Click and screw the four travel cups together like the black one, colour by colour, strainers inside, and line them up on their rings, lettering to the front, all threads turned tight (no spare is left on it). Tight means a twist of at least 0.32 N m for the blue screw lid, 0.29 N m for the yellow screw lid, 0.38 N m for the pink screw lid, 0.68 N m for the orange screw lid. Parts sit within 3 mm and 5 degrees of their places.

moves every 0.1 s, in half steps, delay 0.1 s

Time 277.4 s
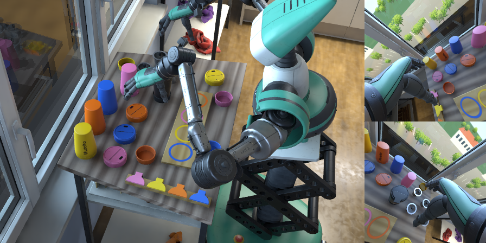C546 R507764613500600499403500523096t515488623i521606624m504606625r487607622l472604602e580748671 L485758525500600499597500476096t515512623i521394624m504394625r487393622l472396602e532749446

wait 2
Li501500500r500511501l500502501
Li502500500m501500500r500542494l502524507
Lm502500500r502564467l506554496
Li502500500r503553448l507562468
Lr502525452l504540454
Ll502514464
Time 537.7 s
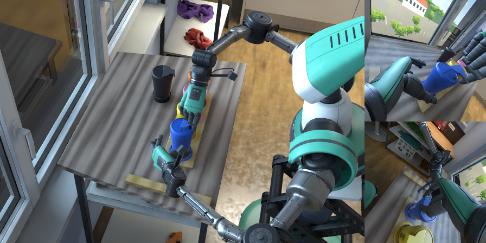C546 R524787523500600499470499405010t515529624i515563625m507545563r490543556l478541551e581751613 L508806515544542579587500452096t515509624i524397625m506397625r490460566l479461560e564773403

hold
R500500500499498503500
R502506503501492509500i503482494
R506512506502486513500e509502511
R507516507504484517500
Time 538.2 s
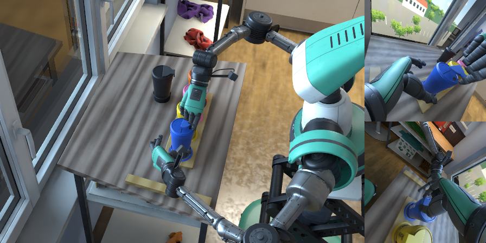C546 R524788523496600500474499403010t515529624i515563625m507545563r490543556l478541551e581751613 L508806515544542579587500452096t515509624i524397625m506397625r490460566l479461560e564773403

R506514506504484517500
R505510504
R501502502499496503500
hold
hold
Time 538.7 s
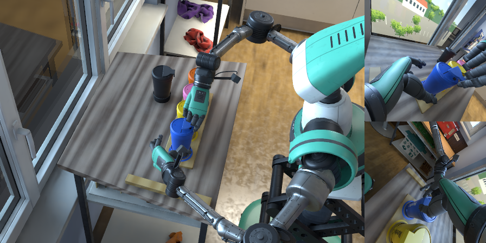C546 R525791524487599500483498401010t515529624i515563625m507545563r490543556l478541551e583753615 L508806515544542579587500451096t515509624i524397625m506397625r490460566l479461560e564773403

R499502498500502493500
R498506497501502487500
R498510497501502490500
R499512498t502515496i502486496
R500508500t501505499i501495499
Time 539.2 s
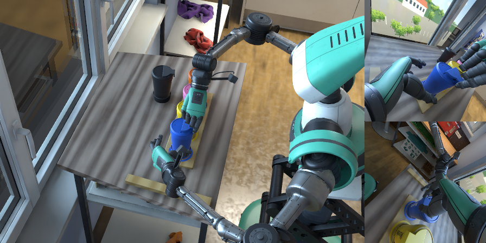C546 R525792524493600501482500402010t515529624i515563625m507545563r490543556l478541551e581753614 L508806515544542579587500452096t515509624i524397625m506397625r490460566l479461560e564773403

R501504502502500499500t500499500i500501500
Rt500499500i500501500
Rt500498500i500502500
Rt500498500i500502500
R500494500t500494500i500505500m500500502r500499501l500499501
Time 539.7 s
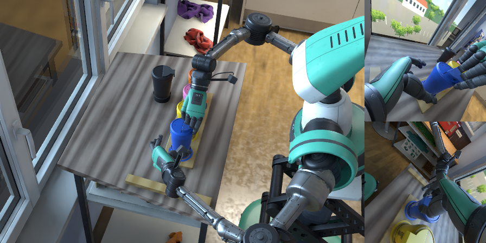C546 R525793524494600501482500402013t515527624i515566625m507545563r490543556l478541551e581753614 L508806515544542579587500452096t515509624i524397625m506397625r490460566l479461560e564773403

R500476500t500489500i500511500m500499506r500499502l501497503
R501456504t500491500r500498506l500499504 L503494501498500501500t500494501i500503500m500503500
R510450530m499500506r500499504l500499504 L507474503492500503500t500489501i500508500m500508500
R518452560m499500506r500497504l500500506e538484537 L512448507483498504500t500486501i500512500m500512500
R525462586r500499505e553490549 L520416513472496509500t500488500i500511500m500512500
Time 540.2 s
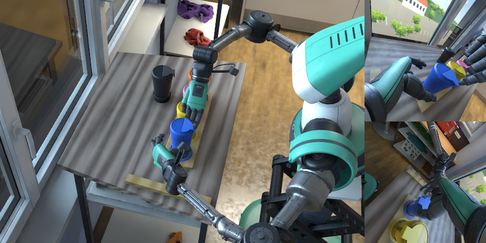C546 R526785528494600502482500402028t515517624i515577626m506544570r490541561l478540555e582751615 L508803515544545578588499452084t515502625i524403626m506402625r490460566l479461560e564771403

R527470600l501500504e560500552 L530398516461494513500t500490500i500512500m500512500
R527478600e563506550 L539406520448490519500t500498500i500502500m500502500
R525480593m500500501r500500502e561506542 L545430525437486524500t500499500i500501500m500501500e472420530
R520482578r500500501e548502530 L546454530430484529500i499500500m500501500
R515488557 L550476532427482531500t500493500i499505500m500505500r500500499l500500499
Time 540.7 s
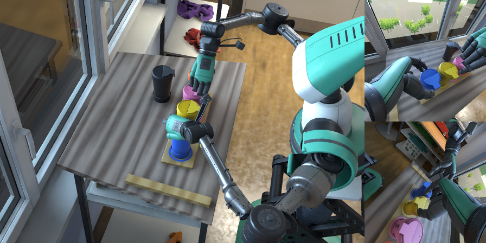C546 R532777554493600501481500402029t515516624i515577625m506544574r490540566l479539560e600751629 L518783520525584548593493463065t515492625i524413626m506412625r490460566l479461560e558749407

R508494531 L550490532429482530500t501485499i499509500m500508499r500500497l500500497
R502496511 L547494532433482529500t500498500i500502500m500503500r500499500l500501500e452408620
L537506524449486524500t500503500r500500501l500500501
L527514516467492515500
L514514507483498506500r500500501
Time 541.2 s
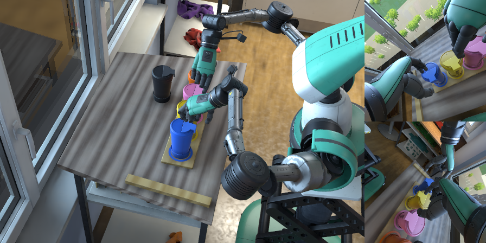C546 R533777558493600501482500402029t515516624i515577625m506544574r490540566l479539560e602751630 L527783524501600504597500478055t515488625i523417626m506417625r490460566l478461559e549732428

L504506502494500502500
hold
hold
hold
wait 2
L503500501
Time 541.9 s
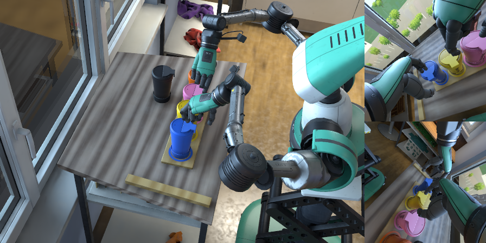C546 R533777558494600501482500402029t515516624i515577625m506544574r490540566l479539560e602751630 L528784525500600499598500478057t515489625i523416626m506417625r490460566l478461560e547730433

hold
hold
hold
R515494512499508498500t500495500i500505500 L500512500
R532488524499518498500t500489500i500510500 L500524500
R552482540498528497500t500488500i500511500 L500526500
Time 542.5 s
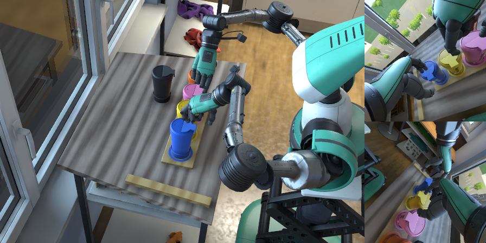C546 R534776559494600501480500402030t515516624i515578626m506544574r490540566l479539560e603751631 L528785525500600499598500478057t515489625i523416626m506417625r490460566l478461560e547730434

R567478552497536495500t500492500 L499520498
R573474557497538495500 L501512497
R571476554497538495500 L502504499
R556480542497530495500
R538488530498520494500
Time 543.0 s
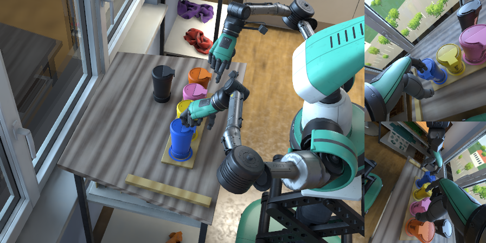C546 R550771572497600500451499413047t515504624i515589626m506544574r490540566l479539560e626752638 L528790524500600499598500478057t515489625i523416626m506417625r490460566l478461560e546733433

R519494514499510496500
hold
hold
hold
hold
